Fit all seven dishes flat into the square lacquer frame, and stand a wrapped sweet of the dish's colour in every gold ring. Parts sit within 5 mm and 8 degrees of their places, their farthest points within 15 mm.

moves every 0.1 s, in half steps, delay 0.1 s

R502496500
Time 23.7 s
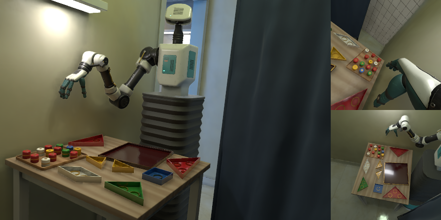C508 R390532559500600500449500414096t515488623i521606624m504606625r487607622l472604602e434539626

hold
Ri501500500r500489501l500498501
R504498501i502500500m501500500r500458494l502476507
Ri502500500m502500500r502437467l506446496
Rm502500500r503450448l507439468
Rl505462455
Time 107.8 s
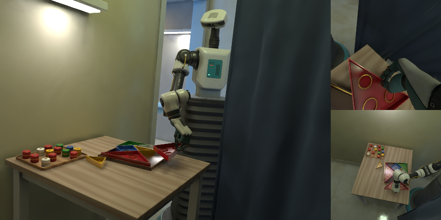C508 R520577525482598507590520461000t515538624i524551625m507552625r490541558l479540552e512545603

R443512534501498502500
R466516521
R488510508t502519492r500501499l500501499
R498502504
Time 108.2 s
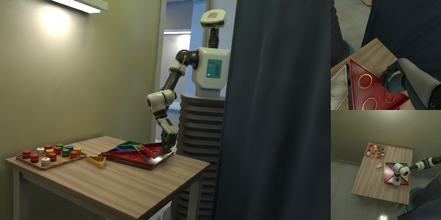C508 R507580532482598507591520463000t515538624i524552625m507552625r490541557l478541552e496543612

hold
hold
hold
R504502499502500506500
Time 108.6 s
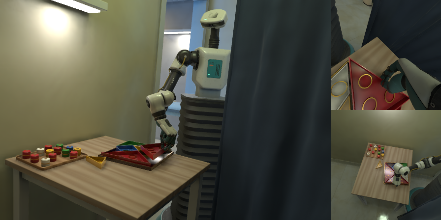C508 R507581532482598508591520463000t515538624i524552625m507552625r490542556l478542551e496543612

R506508498501500512500
R509512499503500515500
R507512500503500515500
R506514501
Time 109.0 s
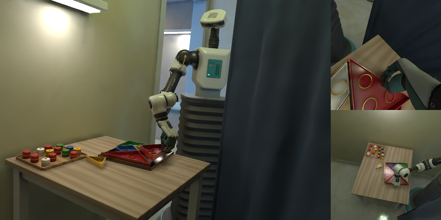C508 R507583532476597509589526463000t515538624i524552625m507552625r490542556l478542551e501544611

R499516503
R489514505
R481510508
R485514506
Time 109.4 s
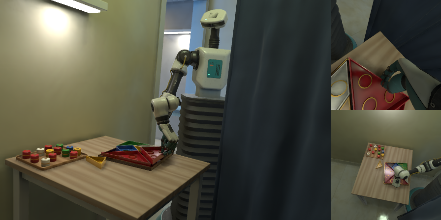C508 R506587532472596510588529463000t515538624i524552625m507552625r490542556l478542551e504545611

R495520503
R503514501
R507506500
hold
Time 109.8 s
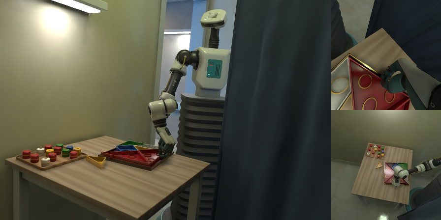C508 R504591533472596510588529463000t515538624i524552625m507552625r490542556l478542551e503545612

hold
R504498499
hold
hold
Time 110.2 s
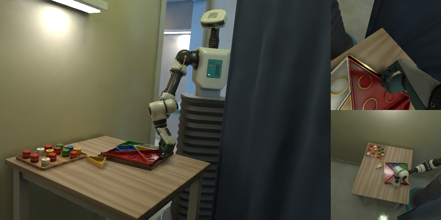C508 R505591533472596509588529463000t515537624i523551625m507551625r490542556l478542551e503545612

hold
Rt501510497i499497499m499497498
R503496501t500501500i500500501m500499500
Rt500498500i500502500m500502500
R503494501t500497500i500505500m501505500
R503480501t500492499i501514500m500513500r500499502l500499501
